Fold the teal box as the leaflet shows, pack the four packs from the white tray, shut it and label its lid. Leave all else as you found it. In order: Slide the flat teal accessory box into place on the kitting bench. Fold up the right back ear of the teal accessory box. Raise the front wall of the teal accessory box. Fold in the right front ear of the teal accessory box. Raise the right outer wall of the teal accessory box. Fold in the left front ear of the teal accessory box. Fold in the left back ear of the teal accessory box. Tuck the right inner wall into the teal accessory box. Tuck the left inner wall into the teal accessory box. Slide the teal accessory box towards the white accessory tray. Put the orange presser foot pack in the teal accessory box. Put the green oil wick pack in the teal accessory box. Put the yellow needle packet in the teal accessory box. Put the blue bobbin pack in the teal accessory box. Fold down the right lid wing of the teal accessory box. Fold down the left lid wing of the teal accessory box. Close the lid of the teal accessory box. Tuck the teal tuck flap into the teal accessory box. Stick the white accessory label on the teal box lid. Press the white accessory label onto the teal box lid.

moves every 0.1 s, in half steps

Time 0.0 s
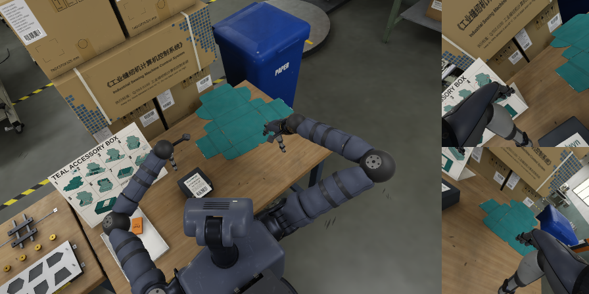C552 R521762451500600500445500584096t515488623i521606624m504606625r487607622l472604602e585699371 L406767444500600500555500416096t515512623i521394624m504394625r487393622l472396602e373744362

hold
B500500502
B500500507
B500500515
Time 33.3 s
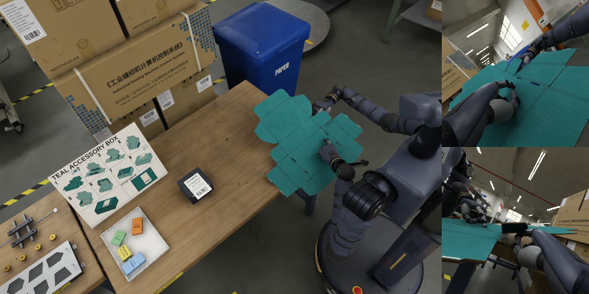C552 R583813514459568440437431465000t533578594i526607622m506540564r490538559l478538554e662799492 L583815465490588547519548414000t533425597i529385619m506460564r490463558l478463554e573823353

R510472497509486463500i504508497 Lt500503503i500510504
R509474495510486465500i505509496 Li500511505
R509474492511486466500
R508472491513488467500 Lt500501501i500512505
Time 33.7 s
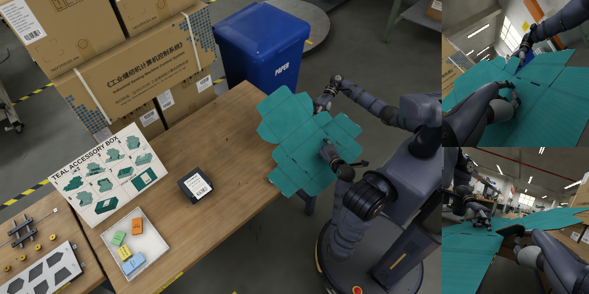C552 R587807513484580442424453455000t533578594i526608622m506540564r490538559l478538554e661793497 L583814464490587548519548415000t533426598i529385619m506460564r490463558l478463554e573823353

R509468488516488468500i506508496e507462528 Lt499500500i500514506
R509468483519488469500i507509496e516456532 Lt499499500i500515506
R512472477524488473500e521460529 Lt499499499i500517506
R520482463527488487500i508510496e541482516 Lt500498499i500515505
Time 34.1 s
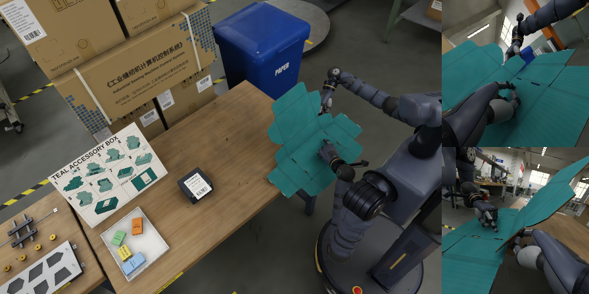C552 R590801511508589454419479445000t533578594i525607622m506540564r490538559l478538554e664784503 L583814465490587548519549415000t533425597i529387621m506460564r490463558l478463554e573823353

R530494451527488503500e558504501 Lt500498498i500515505
R534514446521486509500i509509496 Lt500498498i500515505
R529526458514490508500i509504497
R503512498502498503500i509500499 Li500513504
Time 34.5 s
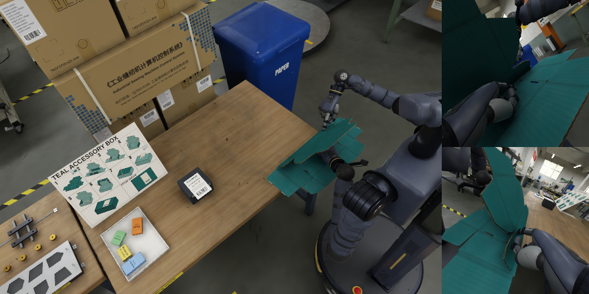C552 R596803502507595470423486438000t533578594i529619617m506540564r490538559l478538554e676787502 L583815465490589545519546414000t533419591i529392622m506460564r490463558l478463554e573823354

R476490539489506501500 Lt499504504i499513503
R464498558482510505500 Lt499504505
R469520559482510513500i502497501 Lt499505506
R493532557493510520500i500496502 Li499512503
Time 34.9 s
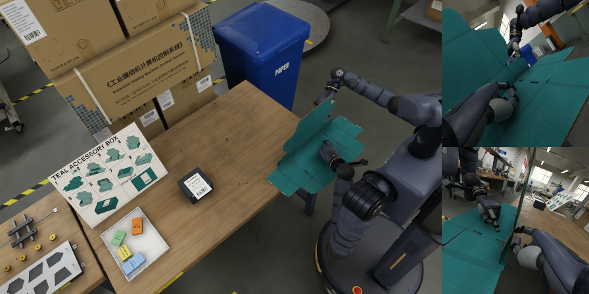C552 R590803511500592460420476445000t533578594i537619617m506540564r490538559l478538554e669785503 L583815465490589545519546413000t532419591i529392622m506460564r490463558l478463554e573823354

R521530557508510526500i499496502 Lt500506507i499511503
R548524556513512527500i497495503
R559516551513510523500i493494503 Lt500506507i499510502
R539510533507506512500 Lt500507508
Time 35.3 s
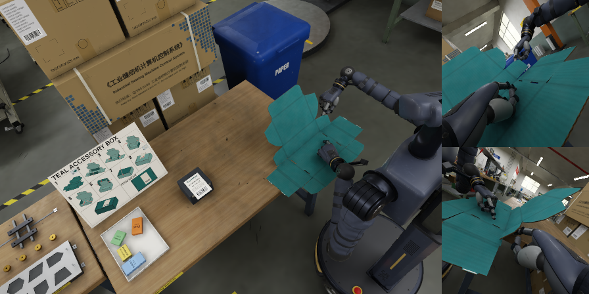C552 R598808523480592467421465450000t533578594i533613620m506540564r490538559l478538554e679788501 L583815465490589545519546413000t532420592i529392622m506460564r490463558l478463554e573823355

R511504512 Li499509502
Lt500508508
hold
Lt500509509
Li500508502
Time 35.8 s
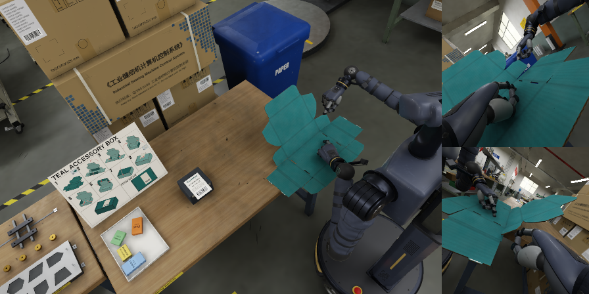C552 R599808525479592468421464450000t533578594i529610621m506540564r490538559l478538554e680788501 L583815465491589544519545413000t532420592i529393622m506460564r490463558l478463554e573823355

Lt500510510
R499504503
Lt500510510
Lt500511510i500506502
hold
Lt500511511i499505502
R495498499505498504500
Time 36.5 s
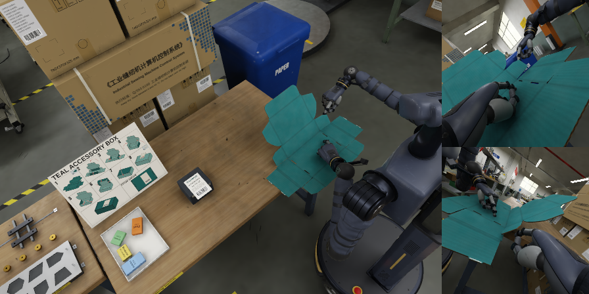C552 R599809525479592467421464450000t533578594i529610621m506540564r490538559l478538554e680788501 L583815465491589544520545413000t533421593i529393622m506460564r490463558l478463554e573823355

R490496490513496511500 Lt500512511i499505502
R499496478512496514500 Lt500512511i500504502
R520498466505500509500
R532500454501504506500 Lt500513512i500503501
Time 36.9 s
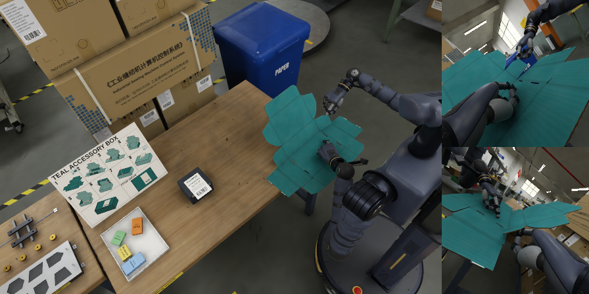C552 R600808520472592474425462446000t533578594i529610621m506540564r490538559l478538554e685791498 L583815465491589544520545413000t533421593i529392623m506460564r490463558l478463554e573823355

R533500449503506505500e572516468 Li499504501
R524498445506508506500e571512467
R510492441509512508500 Li500503501
R494484441512514509500 Li500502500
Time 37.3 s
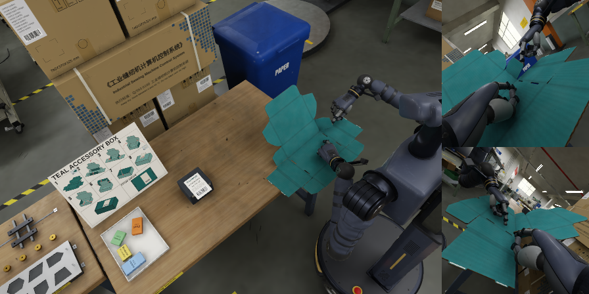C552 R605807509466592481423461449000t533578594i529609621m506540564r490538559l478538554e700794491 L583815465491589544520545413000t532421593i528393622m506460564r490463558l478463554e573823355

R481480446515514510500 Li500501500
R467482454519514510500i500501500 Li500501500
R458488459522516510500
R454494468521520513500 Li500501500
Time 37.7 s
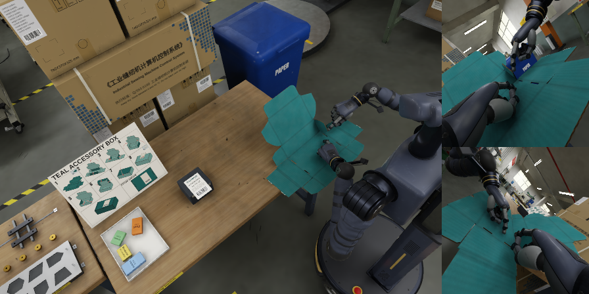C552 R599803499458591498420462453000t533578594i529609622m506540564r490538559l478538554e705797486 L583815465491589544520545413000t532421593i529392622m506460564r490463558l478463554e573823355

R457500476519522517500
R459508484518524520500i500502500
R460514491518524520500 Lt501514511
R463520503514522517500 Li500501501
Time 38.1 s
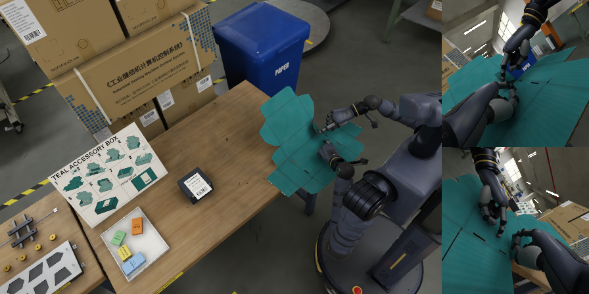C552 R590804495448583519418457462000t533578594i529611622m506540564r490538559l478538554e704803479 L583815465491589544520545413000t532421593i529392621m506460564r490463558l478463554e573823356

R464532518509518516500i500502499
R484522516501506506500 Lt500513512i500500501
R520490498491490492500 Lt500512512i500499500
R544464489483482482500
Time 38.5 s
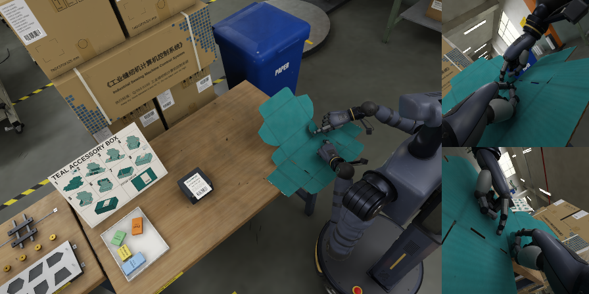C552 R587806497445581521418454465000t533578594i529613621m506540564r490538559l478538554e703805477 L583815465491589544520545413000t533421592i529390622m506460564r490463558l478463554e573823356

R553456488479482480500 Li500499500
R552452491477486481500i500497501 Lt500512511
R553448495473492481500
R555464512469494486500 Li500499499
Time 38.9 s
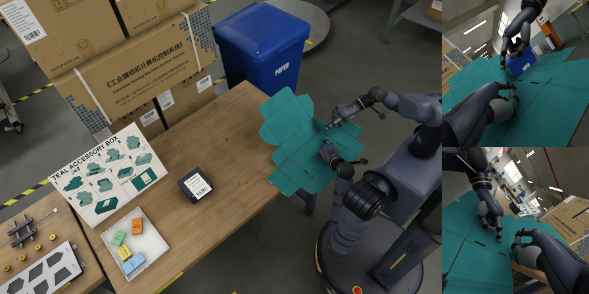C552 R599796494456590502416460464000t533578594i529610621m506540564r490538559l478538554e709795486 L583815465491589544520545413000t532421591i529389621m506460564r490463558l478463554e573823356

R563496533468492493500e530484497 Li500500499
R568528546470490501500 Lt500511511i500500499
R570550550474490508500 Li499503501
R566564547480490514500
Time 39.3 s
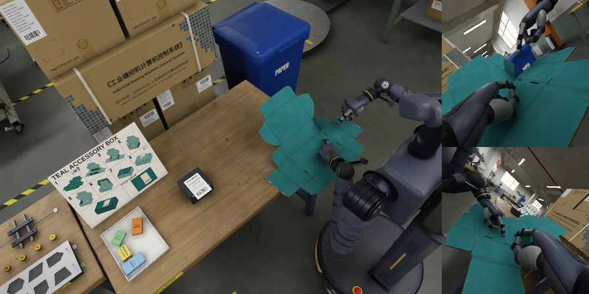C552 R614799501457588480418453467000t533578594i529610622m506540564r490538559l478538554e716794482 L583815465491590544520545413000t532421591i529388620m506460564r490463558l478463554e573823356

R561576539488492519500
R544566525493494516500 Lt501511511i500504501
R519536512
hold
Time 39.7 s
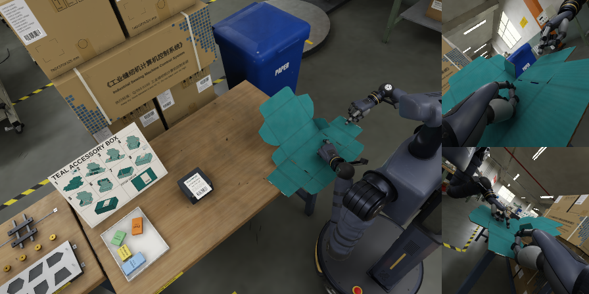C552 R623811507449581472425442467000t533578594i529610622m506540564r490538559l478538554e717798475 L583815465491590544520545413000t532421591i529390621m506460564r490463558l478463554e573823356

Li500504502
Li499504502
R500498500 L497520499t500510511
R498488501e499486498 L497510499e499484494
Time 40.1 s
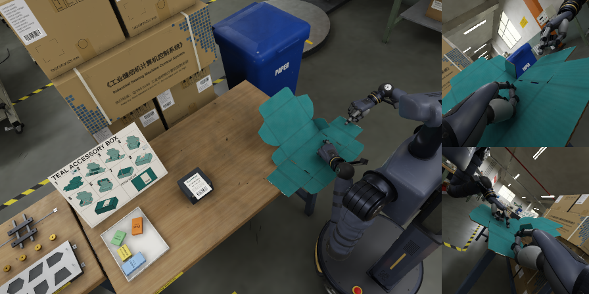C552 R623811507449582472425442467000t533578594i529610622m506540564r490538559l478538554e717798476 L583815465491590544520544413000t533421591i529391621m506460564r490463558l478463554e573823356

R498474501e499470498 L497494499i500503501e499468494
R500460500e500460500 L497474499t501510510e500458496
R499450498e501456502 L496456498t500508507i500499500e499458503
R500450500e501456502 L497450499t500497498i500497499e499458505
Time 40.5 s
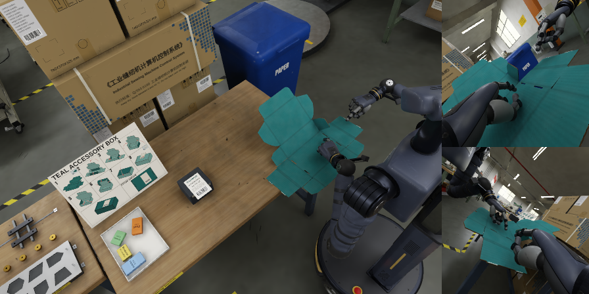C552 R623802507450582472425443467000t533578594i529610622m506540564r490538559l478538554e717790476 L583809465490590542519543412000t533431602i529393622m506460564r490463558l478463554e573816356

R500456500e500458500 L498456501t500492494e499458503
R500458500e500458500 L500458500t500492493e500458500
R500460500e500460500 L500460500t500495495e500458500
R500462500e499460498 L500462500e500460500
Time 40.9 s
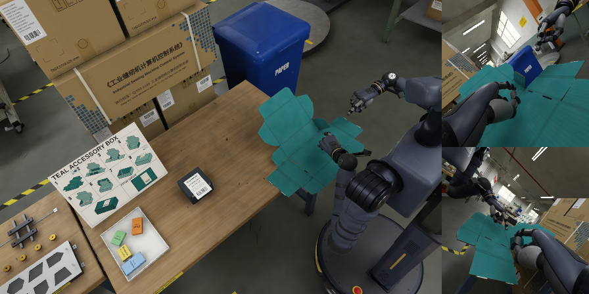C552 R623793507450582472425443467000t533578594i529610622m506540564r490538559l478538554e717781476 L583800465490590542519543412000t533423596i529390621m506460564r490463558l478463554e573807356

R500462500e499460498 L498462501e500460500
R500462500e499460498 L500462500e499458498
R500462500e499460498 L500460500e501458497
R500464500e501460497 L499464498e501458497
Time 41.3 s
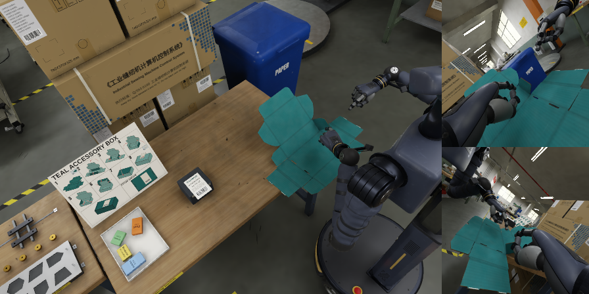C552 R623784507450582472425443467000t533578594i529610622m506540564r490538559l478538554e717772476 L583791465490590542519543412000t533422595i529390621m506460564r490463558l478463554e573798356

R499472498e500462496 L499472498e500458491
R500486500e500478496 L500486500e499474494
R500496500
hold
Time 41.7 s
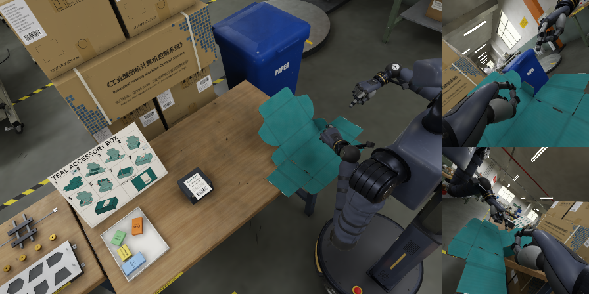C552 R623781507450582472425443467000t533578594i529610622m506540564r490538559l478538554e717767475 L583787465490590542519543412000t533422595i529390621m506460564r490463558l478463554e573792355

hold
hold
R527528478499504505500 L491506505500516500500
R552556459495506512500 L483514510500532500500
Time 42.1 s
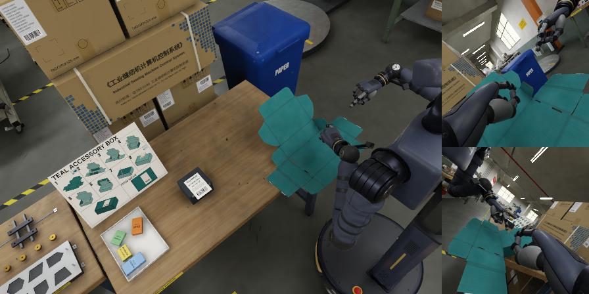C552 R625783506448581472426441468000t533578594i529610622m506540564r490538559l478538554e719768472 L582788466492590542515543411000t533422595i529390621m506460564r490463558l478463554e570792355

R561570445493506516500 L477518508502538499500
R555570443493506516500 L477520508502536499500
R551574441493506516500 L480522509500536500500
R548574438493506516500 L482522508500536500500
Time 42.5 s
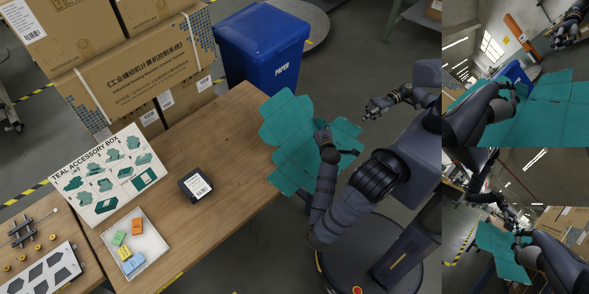C552 R637798493437572471432431475000t533578594i529610622m506540564r490538559l478538554e725773452 L578792468503590543490543410000t533422595i529390621m506460564r490463558l478463554e548785354

R542572437492508518500 L482524508500536500500
R533570433492508523500 L482526508499536498500
R517568426492508526500 L483526507499536498500
R499564418493508527500e471520429 L484526509501538497500
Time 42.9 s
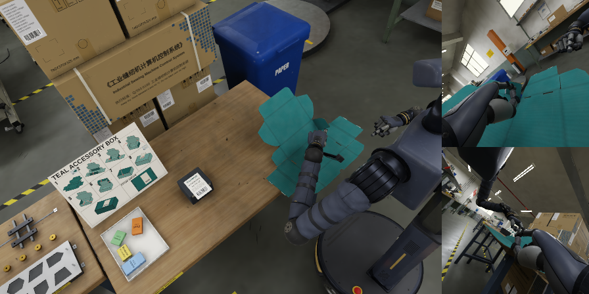C552 R644813479424559472443419484000t533578594i529610622m506540564r490538559l478538554e723777433 L575798469515590540466543416000t533422595i529390621m506460564r490463558l478463554e529772357

R482560416494508529500e462522437 L486528508499538498500
R468556419494508529500e449526446 L483530507500536500500
R452550433493508527500e439530461 L484538509500534500500e472466539
R440546447494508526500e433532479 L483546510499532498500e503504530
